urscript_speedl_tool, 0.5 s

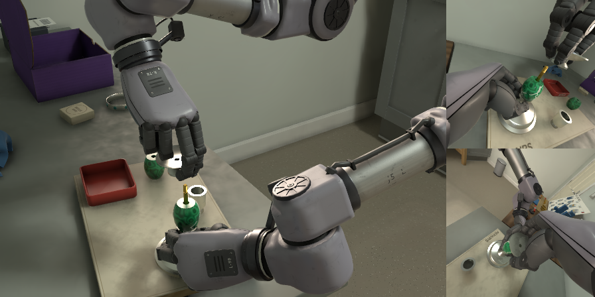R -64 390 608, 0 100 0, 59 0 -81, 43, tips 14 17 125, 23 75 126, 5 74 125, -11 41 64, -27 38 58. L -53 503 579, -32 50 80, 93 3 36, 16, tips 15 -29 124, 21 -57 125, 5 -63 126, -12 -43 56, -28 -40 51. Base. Camera 562, 0 52 85, 100 0 0

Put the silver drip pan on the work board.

speedl(in_tool([0.014, -0.105, 0.091, 0.01, 0.00, 0.67]), a=5) # right
rq_move(151) # right
set_thumb([0.000, 0.000, 0.000]) # right
set_index([0.000, 0.003, 0.001]) # right
set_middle([0.000, 0.000, 0.000]) # right
set_ring([0.000, -0.002, 0.003]) # right
set_little([0.000, 0.000, 0.002]) # right
speedl(in_tool([0.000, 0.000, 0.000, 0.00, 0.00, 0.00]), a=5) # left
rq_move(253) # left
set_thumb([0.000, 0.000, 0.000]) # left
set_index([0.000, 0.000, 0.000]) # left
set_middle([0.000, 0.000, 0.000]) # left
set_ring([0.000, 0.000, 0.000]) # left
set_little([0.000, 0.000, 0.000]) # left
set_base([0.000, 0.000, 0.000])
